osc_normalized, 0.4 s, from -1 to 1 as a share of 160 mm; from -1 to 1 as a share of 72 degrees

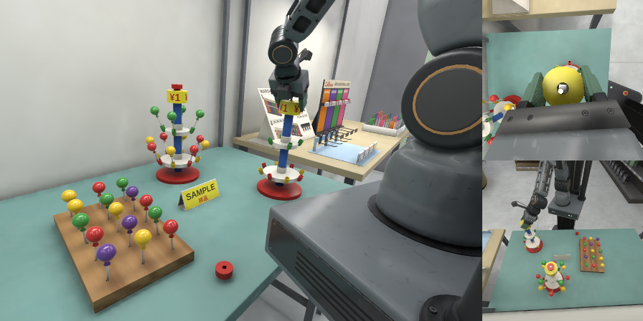R 515 -114 286, 33 -55 -76, -86 -51 0, 59. Base. Camera -72 400 365, 81 -49 -34, -49 -87 7

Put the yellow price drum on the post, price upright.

[0.000, 0.000, 0.000, 0.000, 0.000, 0.000, -0.78, 0.000, 0.000, 0.000]
